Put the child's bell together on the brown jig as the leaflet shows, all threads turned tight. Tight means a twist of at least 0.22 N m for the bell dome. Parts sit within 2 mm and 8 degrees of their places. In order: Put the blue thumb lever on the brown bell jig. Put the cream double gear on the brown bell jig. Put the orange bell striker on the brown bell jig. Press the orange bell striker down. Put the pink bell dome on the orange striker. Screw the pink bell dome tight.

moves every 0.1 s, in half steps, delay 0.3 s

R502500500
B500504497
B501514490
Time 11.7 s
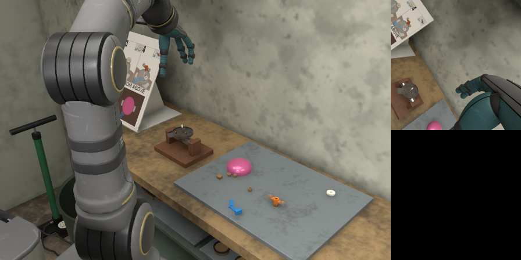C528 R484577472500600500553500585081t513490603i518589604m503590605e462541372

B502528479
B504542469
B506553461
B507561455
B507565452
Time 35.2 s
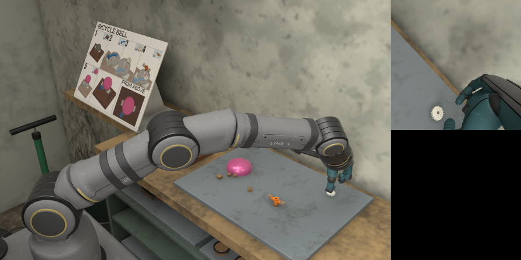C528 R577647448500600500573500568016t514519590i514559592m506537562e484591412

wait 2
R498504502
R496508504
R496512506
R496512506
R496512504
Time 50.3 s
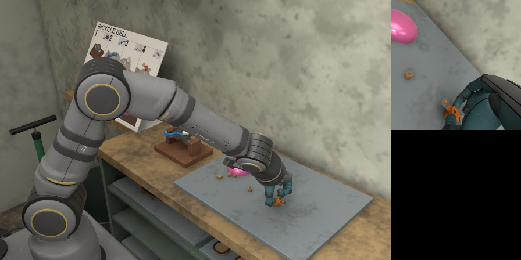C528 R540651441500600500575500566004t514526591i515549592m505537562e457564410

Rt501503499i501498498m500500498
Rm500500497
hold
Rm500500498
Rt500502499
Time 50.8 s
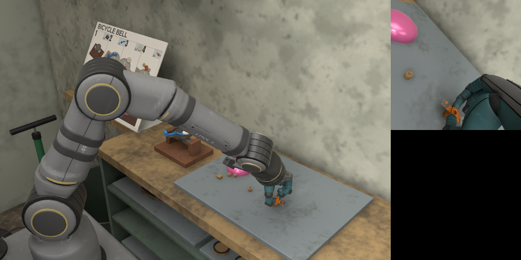C528 R541651441500600500575500566004t515525590i516548591m505537560e457564410

hold
R500494500
R500482500
R500464502
R498446504
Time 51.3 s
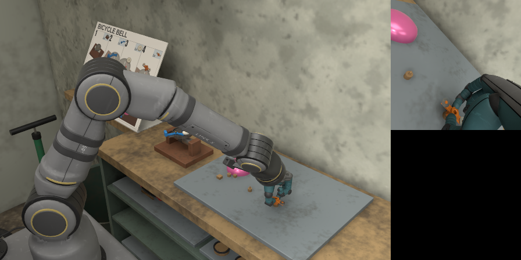C528 R540651441500600500575500566004t515526590i516548591m505537558e457564410

R487438518
R467436541
R446444570
R429456590
R421466601
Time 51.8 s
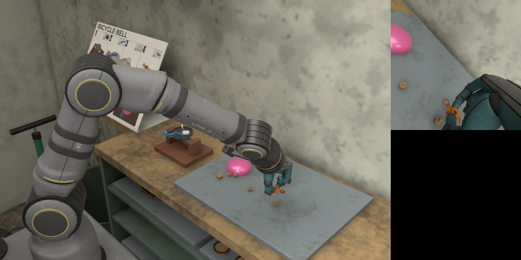C528 R539641443500600500575500566004t515526590i516548592m505537558e451561411

R417472603
R417474605500498500500
R417474603
R417472605
R417472605500498502500
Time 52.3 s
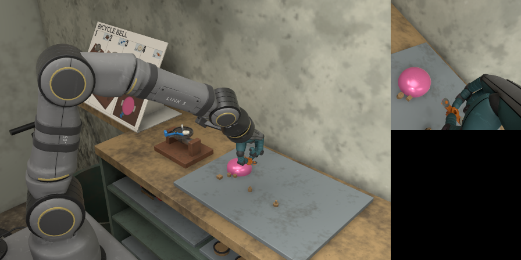C528 R521633465500600500575500567004t515526590i516548592m505537558e439558413

R417474605
R419474605
R417480605
R417484605
R419490603
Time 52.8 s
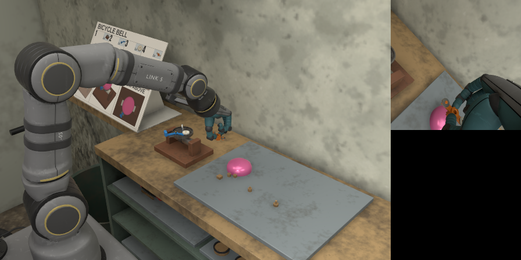C528 R506628484500600500574500567004t515526590i516548592m505537558e434557414

R423494596502498500500
R436506580
R456518557
R475524533
hold
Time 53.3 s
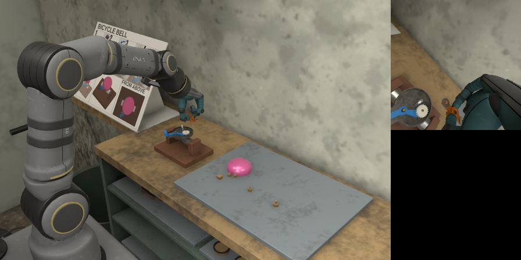C528 R488627506500600500573500568004t515526590i516548591m505537558e435558419

R498508504500500500500
hold
hold
hold
hold
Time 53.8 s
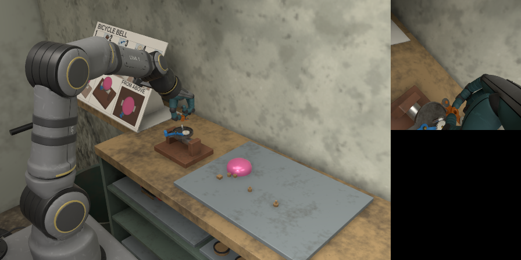C528 R486629509500600500573500568004t515526590i516548591m505537558e436559422

R500502498500498500500
R498508498500496500500
R496510498
R498512498500496500500
R500512498
R500514498
R502514498
R500514500
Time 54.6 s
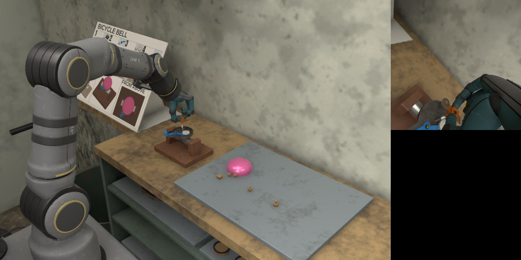C528 R485631509500600500572500570004t515526590i516548591m505537558e436559422

R502514500
R502514500
R502514500
R500514500
R500514500
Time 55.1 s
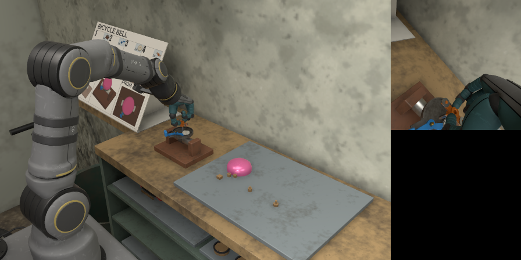C528 R485634509500600500572500570004t515526590i516548592m505537558e437559422

R500512498
R502512498
R502512498
R502510500
hold
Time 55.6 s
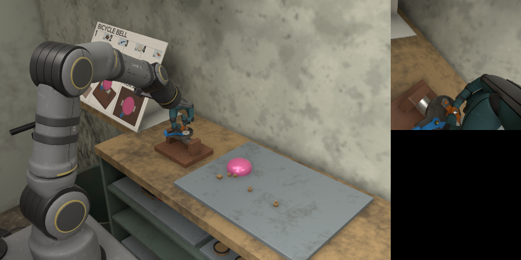C528 R485637509500600500572500570004t515526590i516548592m505537558e437559423

hold
hold
Ri500499500
Rt500501500
R502498498t500499500i500501500
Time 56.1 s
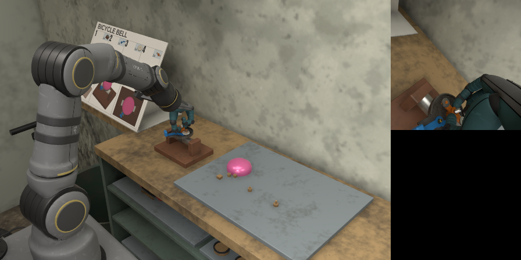C528 R485639509500600500572500570004t515526590i516548592m505537558e438559424

Rt500498500
Rt500498500i500502500
R500498500t500497500i500503500
Rt500496500i500504500
Rt500498500i499506500m500500501
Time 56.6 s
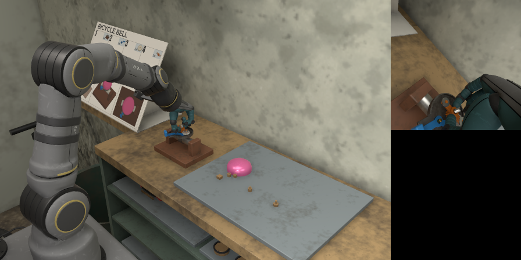C528 R485638508500600500572500570006t515524590i516549592m505537558e438559423

Rt499500500m500500503
Rt500501500
Rt500501500m500500503
Rt500501500
hold
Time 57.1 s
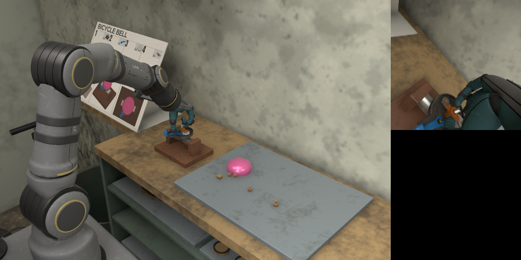C528 R485638509500600500572500570011t514522590i515556592m505537561e438559423

hold
Rt500505500i500494499
R502500500
R502502500i500495500
Ri500495500
Rt500497500i501495500
Ri501495500
Rt500499499i500499499
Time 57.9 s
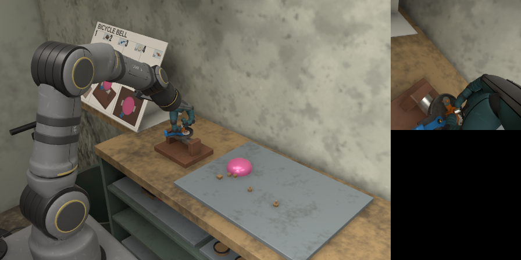C528 R485638509500600500572500570004t514527591i515550592m505536562e438559424

Rt500502500i500499499m500500498
Ri500499499
Rm500500497
Rt500502499i500498499
Rm500500498
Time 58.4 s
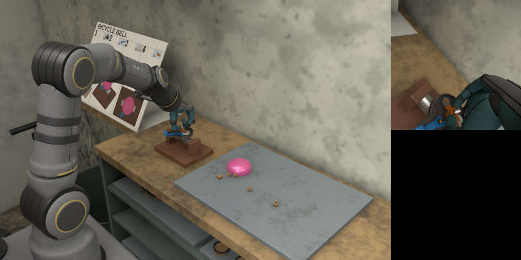C528 R485639509500600500572500570004t514525590i515548591m505537561e438559424

Rt500502499
hold
R502498498500496500500
R502498498500488500500
R502498500500478500500
R500498500500480500500t500501500i500499500
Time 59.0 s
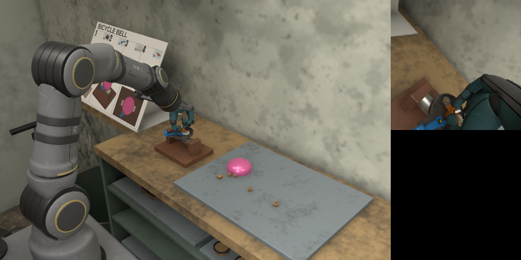C528 R485639509500600500571500570004t514526590i515548592m505537558e438559424

Rt500499500i500501500
Rt500498500
Rt500497500i500502500
Rt500497500i500503500
Rt499496500i499505500
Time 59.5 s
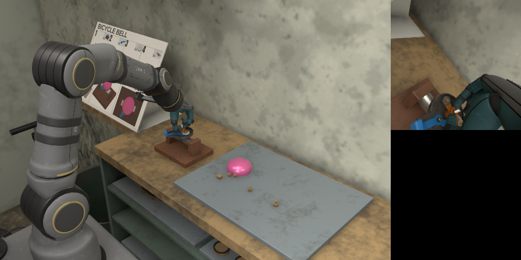C528 R485638509500600500564500577004t514525590i515549592m505537558e438559423

Rt500499500i499506500m500500501
Rm500500503
hold
Rt500501500m500500503
hold
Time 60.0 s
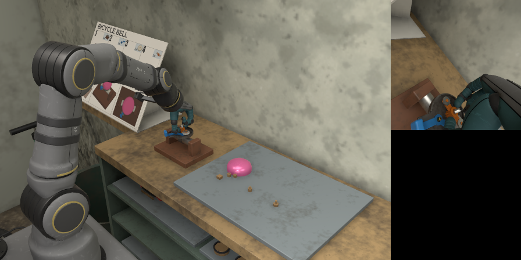C528 R485638509500600500564500577011t514522590i514555592m505536559e438559423

hold
R502480500t499495501i499506500
R504460498500496500500t499491501i499509500
R520448487500486500500
R537450473500474500500
R557468458500464502500t500498499
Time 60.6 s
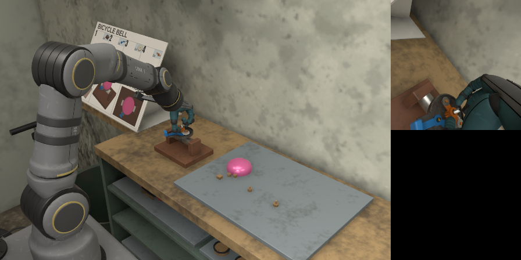C528 R485635509500600500563500578020t513517591i514562592m505536562e438559422

R569482452500458502500
R574496448500454500500
R576502446502452500500
R576506444502452500500
R576508444502452500500e568520484
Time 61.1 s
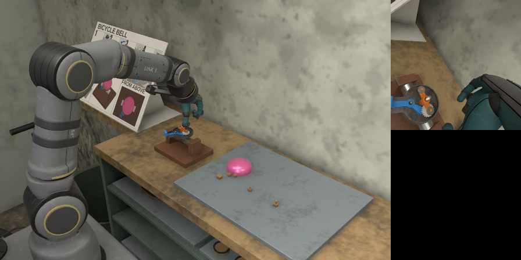C528 R497630500500600500541500591025t513513590i513565592m505536562e440559418

R576510446500452498500
R576512446500454498500
R576512446500454500500
R574514446500454500500
R568526450500454500500
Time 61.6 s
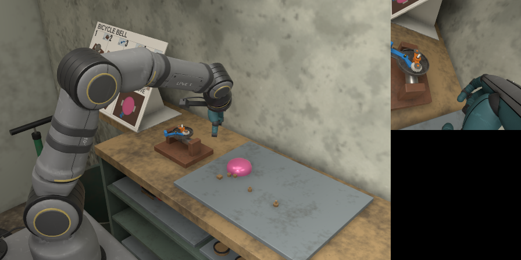C528 R511631490500600500512500599025t513513590i513565592m505536562e453563416

R559538456500456500500
R539550471500468500500
R521550483
R508536494
hold
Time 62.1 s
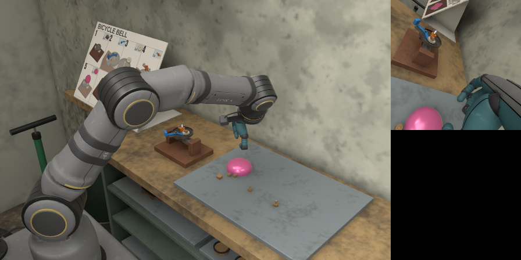C528 R524637480500600500480500598025t513513590i513565592m505536562e469572414

R500506500
hold
hold
hold
hold
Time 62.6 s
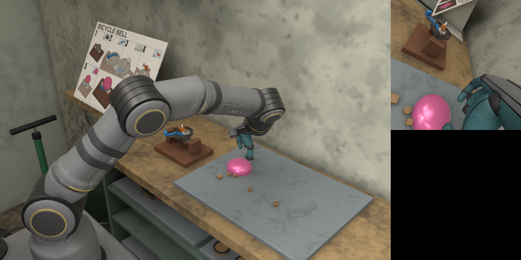C528 R525642480500600500478500598025t513513590i513565592m505536562e471574414

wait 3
Rt500499501i500501501m500500501
Rt501496507i500506508m500501510
Rt502488512i501515512m499508527
Rt501481512i503519511m498532540
Rt500480507i504514506m498550533
Rt499488502i504506501m499539518
Rt498495499i502503499m500524502
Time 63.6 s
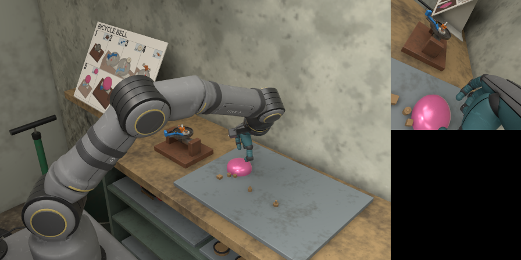C528 R525642480500600500478500598056t515499603i515584605m504551597e471574414

Rt498498499m500512499
hold
hold
hold
R496500500t500503501i500501500m500497500
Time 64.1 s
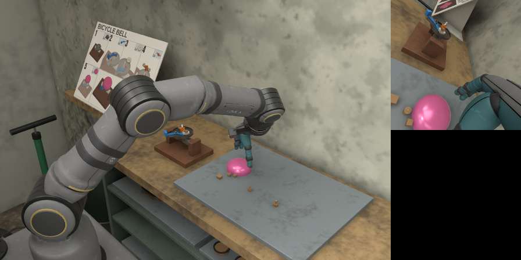C528 R525642480500600500478500598081t513490603i517585606m503588605e471574414

R492502500
R488506500
R488506500
R490508500
R492508500
R494512500
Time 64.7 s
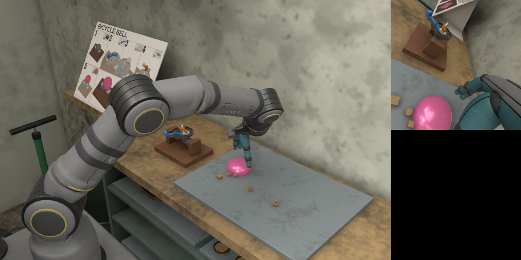C528 R524642480500600500478500598081t512492604i517586605m503587605e470573413

R494512500
R496514500
R498514500
R498514500
R500514500
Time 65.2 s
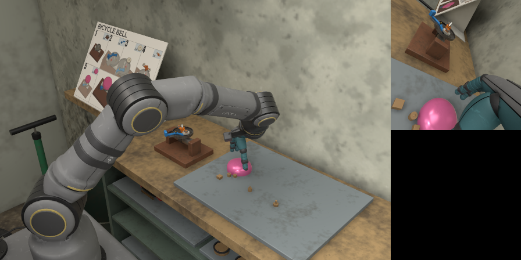C528 R522645480500600500478500598081t512492604i517586605m503586605e470573413

R500512500
R500512500
R500512500
R500514500
R500514500
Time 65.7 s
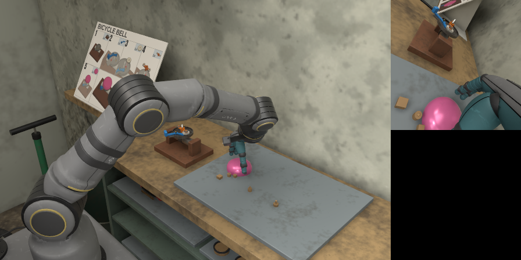C528 R522647480500600500478500598081t512492604i517586605m503586605e470574413

R500514500
hold
hold
hold
Rt500505501i500499500m500497500
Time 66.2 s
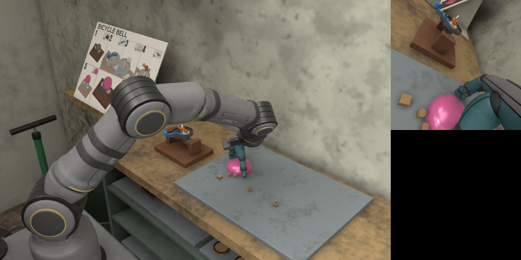C528 R522650480500600500478500598081t512492604i517586605m503586605e471575413

Rt500511501i500493500m500492500
Rt500514501i500490500m500488500
Rt500511500i500489500m500488500
Rt500505500i501494500m500494500
Rt500502500i500501500m500501500
Rt500509501i500499501m501500500
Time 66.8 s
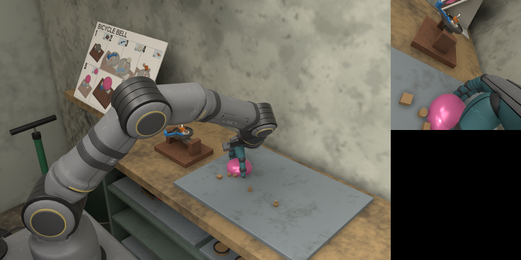C528 R522651480500600500478500598062t513503605i517577606m503577605e471575413

Rt501513501i500496501m500498500
Ri500494501
Rt501511500i500492500m500493500
hold
hold
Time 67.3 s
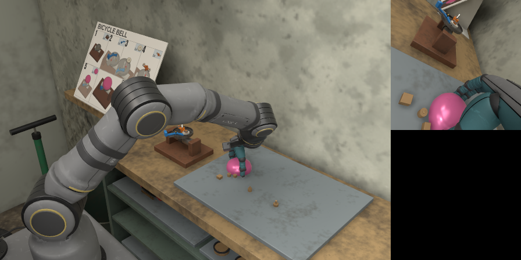C528 R522651480500600500478500598060t513504605i518576606m503578606e471575413

R502488500m500495499
R500476500
R500458500500494500500
R498446502500484500500
R490436508500472500500
R479436517500462500500
R467442525500458500500
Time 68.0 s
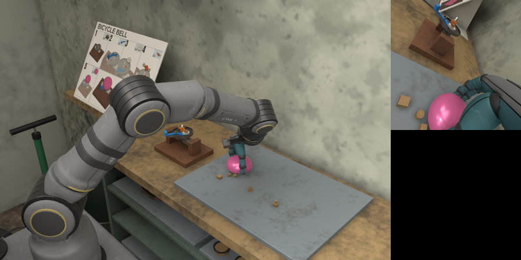C528 R522647480500600500477500597060t513504605i518576606m503577605e470574413

R457450531500454500500t500512499i499494500
R453456535500454500500
R449460540500454500500
R449460540500454502500
R447462542500454500500
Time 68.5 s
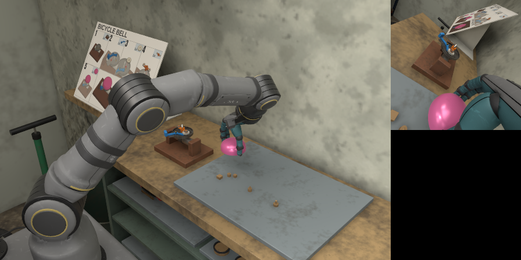C528 R515634485500600500448500586060t513504605i517576606m503577605e470574417

R447466542500454500500
R445470544500454500500
R443476544500454502500
R441482544500454502500
R441488544500454500500
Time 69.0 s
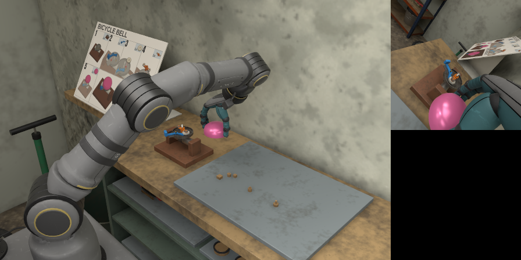C528 R504626493500600500423500564060t513504605i517576606m503577605e471577424

R441494544500454500500
R439496546500454500500
R441502544500454500500
R453512537500464500500t499512500m501495500
R467522527500478500500
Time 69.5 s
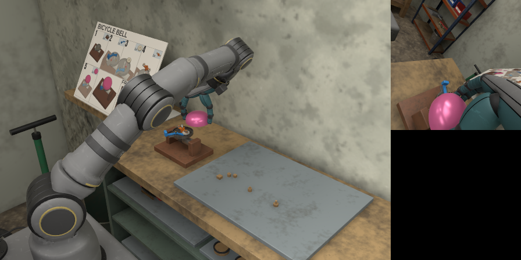C528 R492624503500600500407500536060t513504605i517576606m503577605e471582434

R482520515500490500500
hold
hold
hold
hold
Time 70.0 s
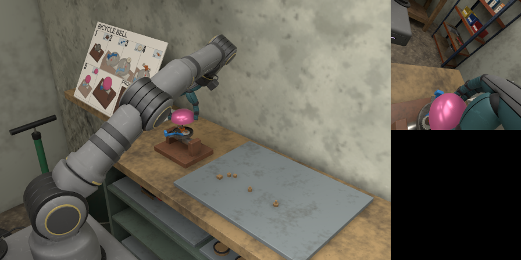C528 R485627508500600500402500520060t512504605i517576606m503578605e470585440

R500502498
R500506496
R500508496
R500510494
R500510496
R500512496t501512500
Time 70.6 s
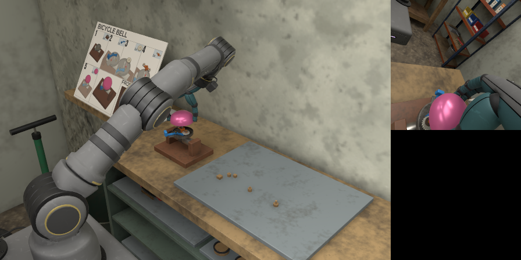C528 R485628508500600500402500520060t512504605i517576606m503578605e470585439

R500512498
R500512498
R500512498
R500512498
R500512500
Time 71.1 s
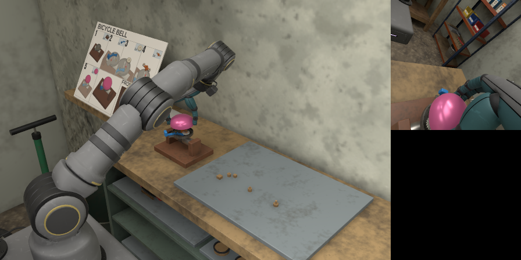C528 R485631507500600500402500520060t512504605i517576606m503578605e470585439

R500512500
R500512500
R502512498
R502510498t502512500
hold
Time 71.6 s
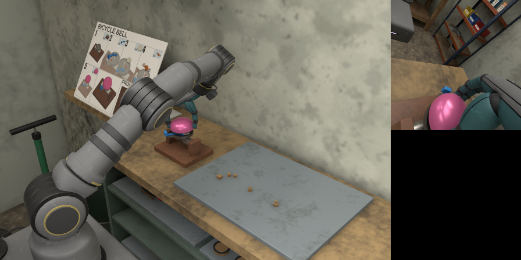C528 R485633507500600500402500520060t512504605i517576606m503578605e471585438

hold
hold
R498502500500540500500t502518500i499490501m500493500
R496500500500582500500t502519499i499489500
R496500500500618500500t502522498i499487499m500491499
R496502500500630500500
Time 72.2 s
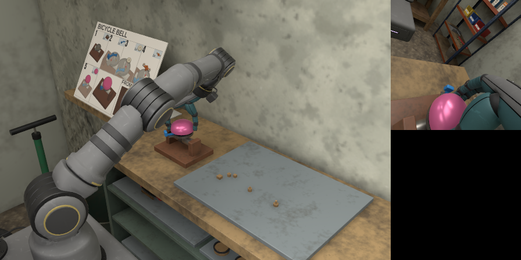C528 R485635508500600500404500529060t513504605i517575606m503577605e471584437

R498502502500632500500
R498502502500632500500
R498502502500632500500
R500500500500632500500
R500502500500624500500
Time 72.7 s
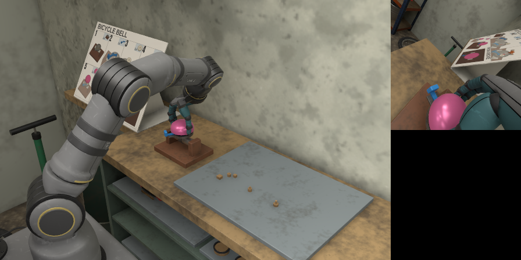C528 R484635508500600500455500589059t513503605i517574605m503576605e458567423

R500502500500614500500
R500502502500604500500t501512500i500493500m500495500e432486510
R500502502500600500500t500501500i500498500m500499500
R500500502500596500500t500498500i499500500m500500501e457498523
R502500502502554498500t500497500i499500500m500501500
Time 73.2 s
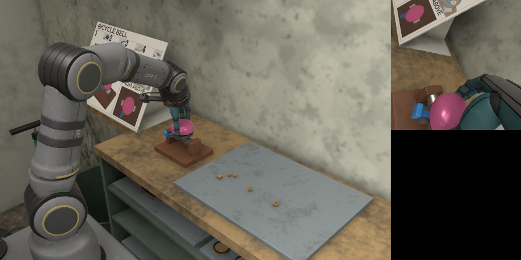C528 R484635508499600499544501590060t513505604i518577605m503578604e439559421

R504498500502494498500t500497500i499501500
R506498498500442498500t500496500i500501500m500501500e524500487
R506498498500414498500t500494500i500504500m500504500
R506496498500404500500i501504501m500505501
R504494500502394500500t500497500i501502501m500502500
